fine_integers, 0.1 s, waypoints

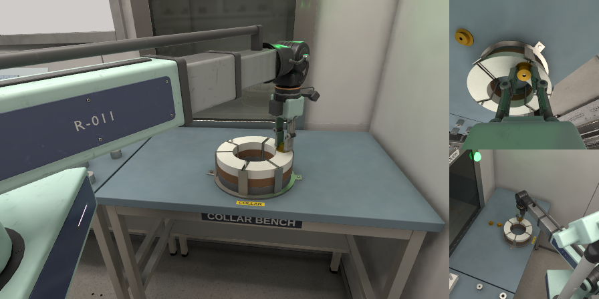R 607 365 861, 0 0 -100, 30 -95 0, 25. Base. Camera 311 -239 1174, 18 88 -45, 97 -22 -4
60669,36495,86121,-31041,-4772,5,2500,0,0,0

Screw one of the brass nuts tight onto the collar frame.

60670,36496,85528,-31311,2430,5,1290,-39,16,0
